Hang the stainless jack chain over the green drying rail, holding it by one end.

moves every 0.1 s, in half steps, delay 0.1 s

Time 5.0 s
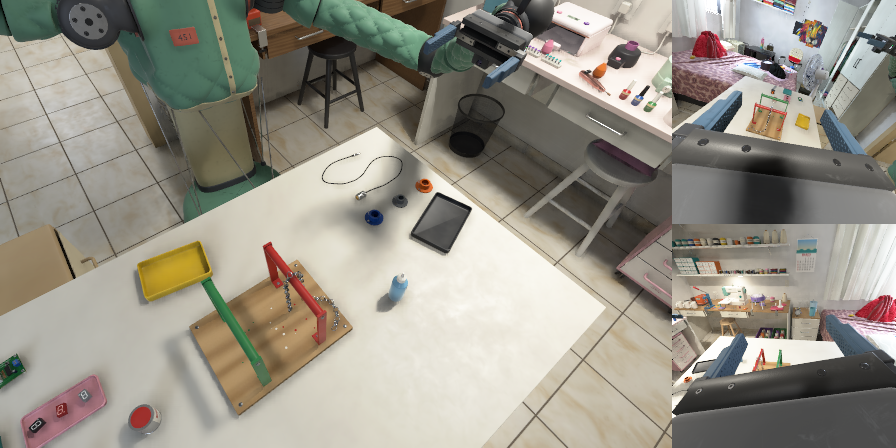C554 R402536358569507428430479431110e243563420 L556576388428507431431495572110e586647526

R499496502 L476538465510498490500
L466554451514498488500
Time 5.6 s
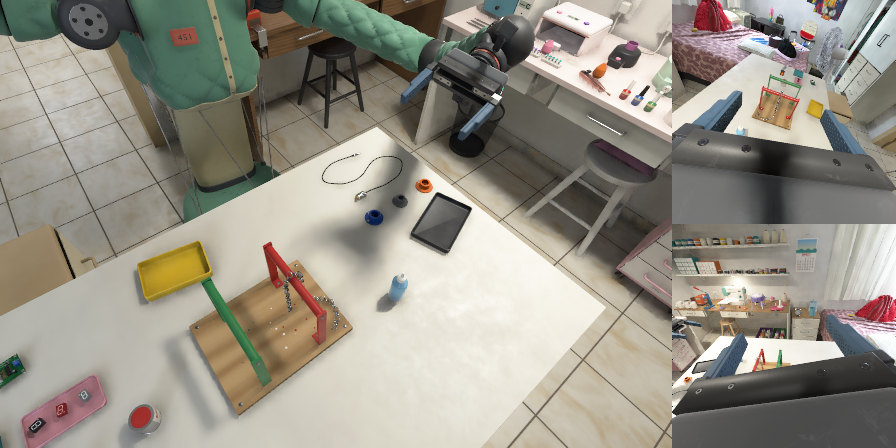C554 R402536358569507428430479431110e243562420 L546594372432527432428494569110e585645518

L454572430520496480500
L454572430520496480476
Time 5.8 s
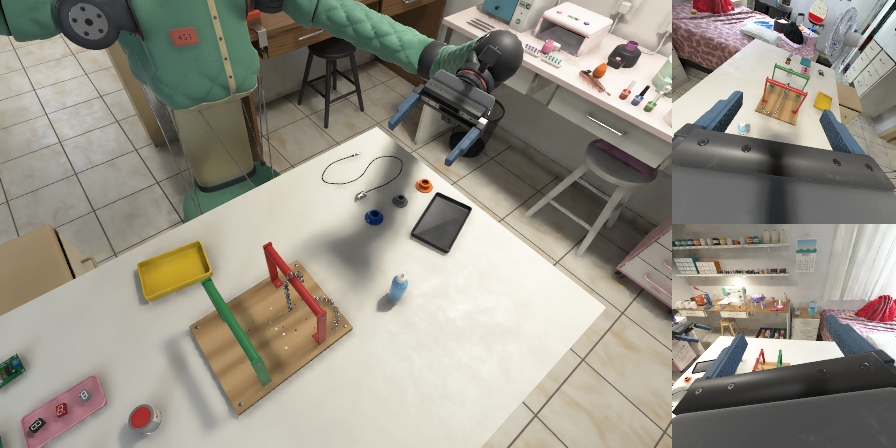C554 R402536358569507428430479431110e243562420 L541601364435536433427495568098e584643512

L456572428521494478500
L454572430522494476488
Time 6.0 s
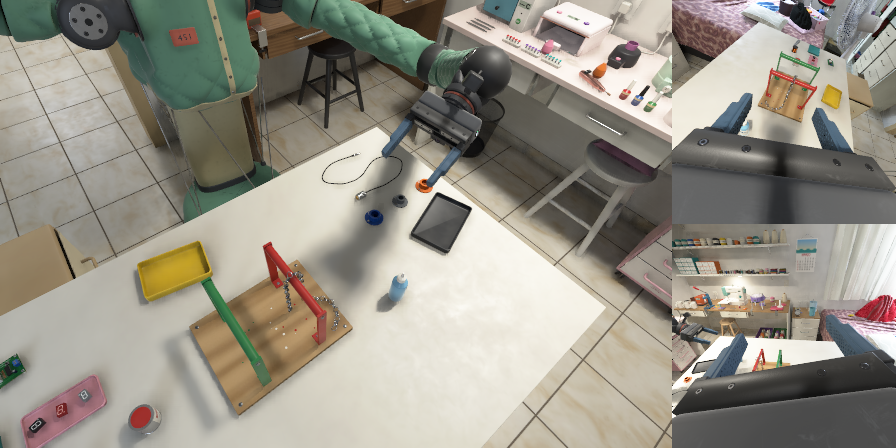C554 R402536358569507428430479431110e243562420 L537609357439545435426495567084e583642506

L456572431522494476500
L458572432522494476487e472474420
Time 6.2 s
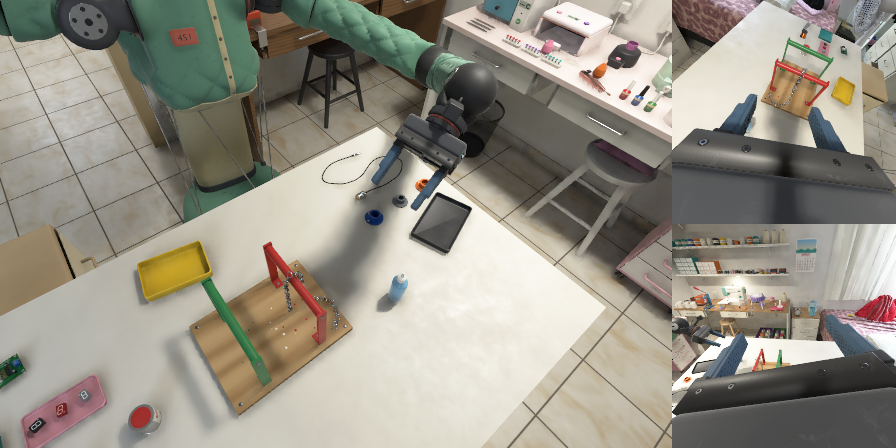C554 R401536358569507428430479431110e243562420 L532617349444555438424496565072e581639498

L458574435522494479500e467476419
L461572437520494480487
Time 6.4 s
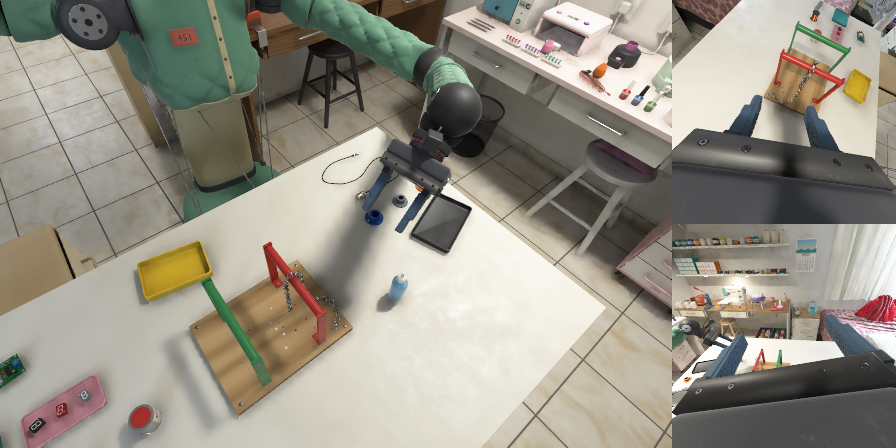C554 R401536358569507428430479431110e243562420 L527625341450564442423497563059e578637491

L460578439517496483500
L462580443513496485488
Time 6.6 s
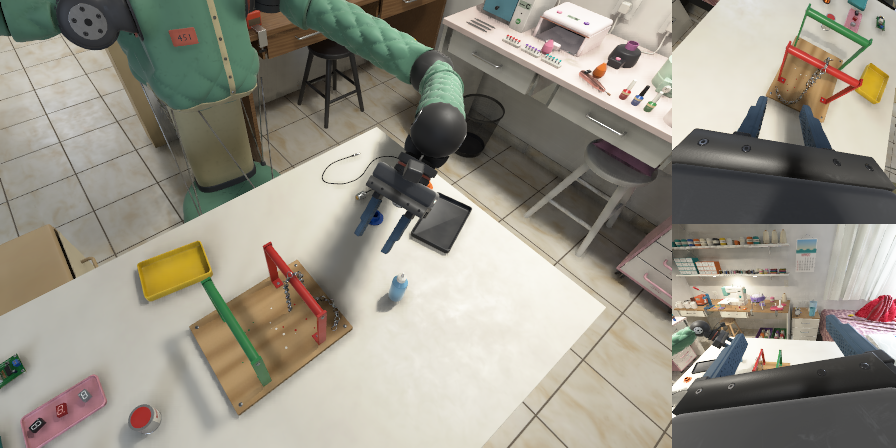C554 R401536358569507428430479431110e243562420 L523633334456571446421498562046e575635483

L466576451511496488500
L471574459510496490500
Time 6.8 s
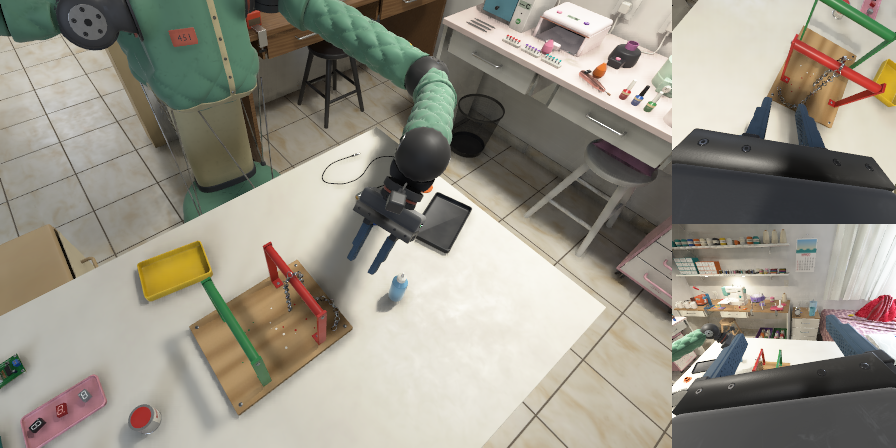C554 R401536358569507428430479431110e243562420 L519642328460576449420499561034e571635476

L476562468506498492500e467508457
L480552476505498494500
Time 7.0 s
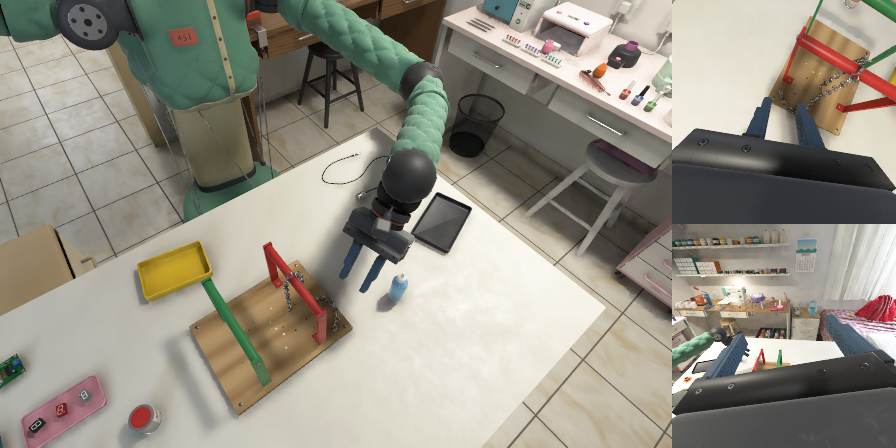C554 R401536358569507428430479431110e243562420 L516650324463579451420499560034e567636471

L486540482
L489530487501500498500
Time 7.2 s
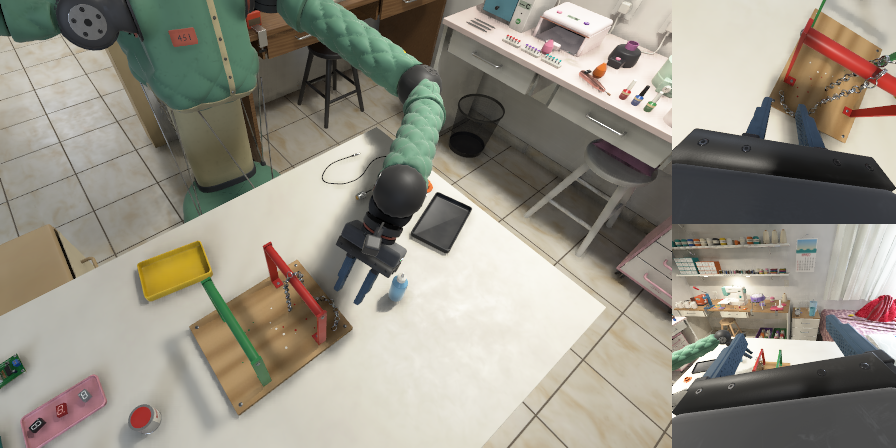C554 R401536358569507428430479431110e243562420 L514655321464580452420500559034e565637468

L495518494501500498500
hold
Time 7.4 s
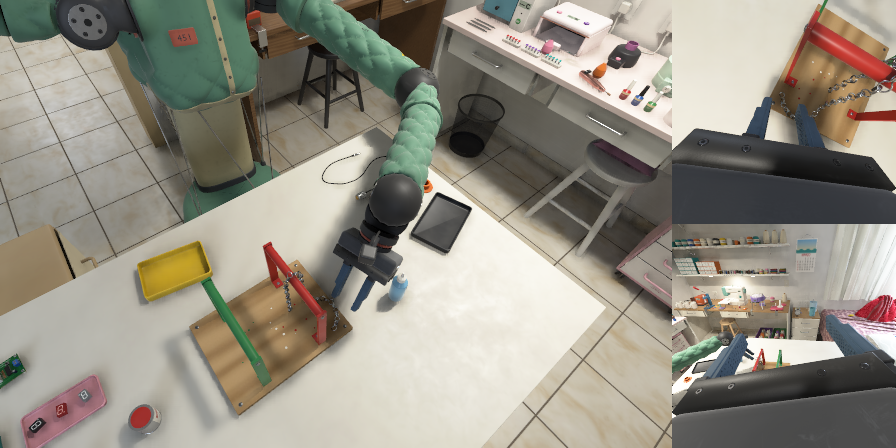C554 R401536358569507428430479431110e243562421 L514658320465581453420500560034e563638467

hold
hold
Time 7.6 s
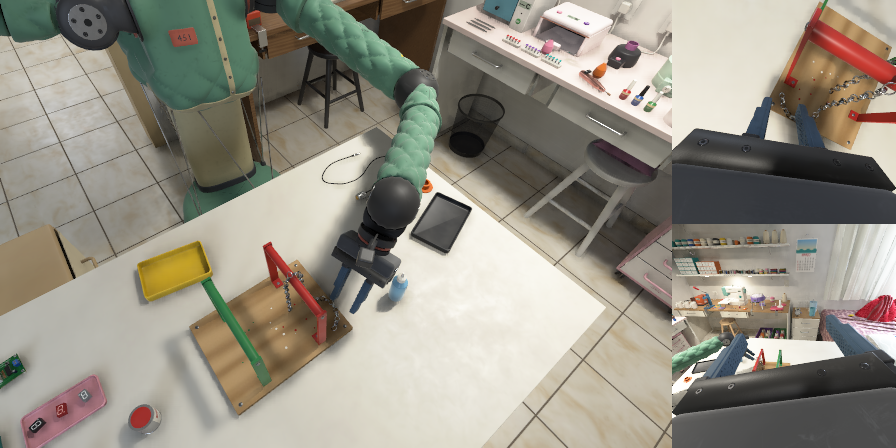C554 R401536358569507428430479431110e243562421 L513659320465581453420500559034e563638466

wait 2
L500494503
L501494506
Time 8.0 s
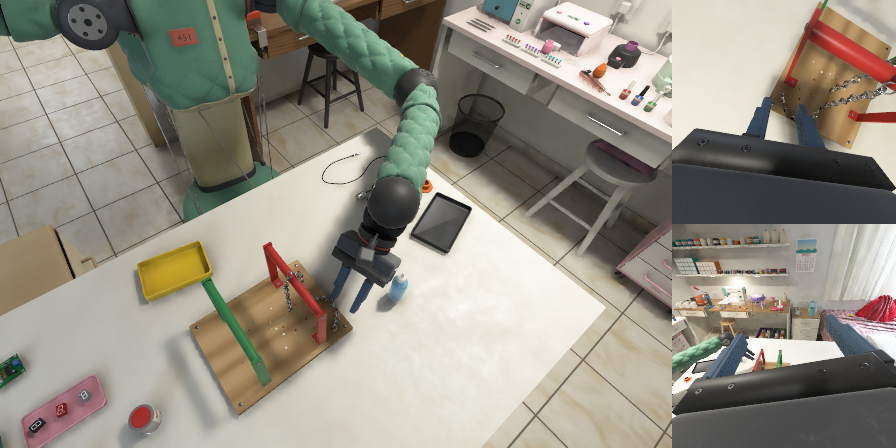C554 R401536358569507428430479431110e243562421 L513658320465581453420500559034e563638466

hold
L502496504
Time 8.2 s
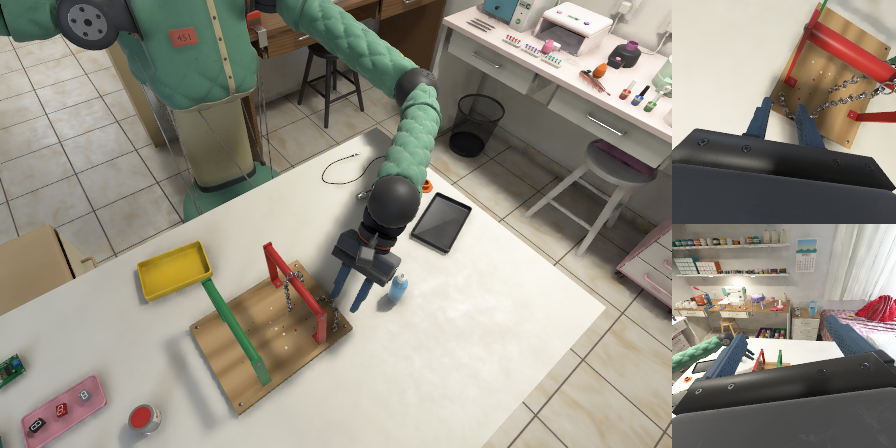C554 R401536358569507428430479431110e243562421 L513658320465581453420500559034e563638466

hold
hold
L495512496
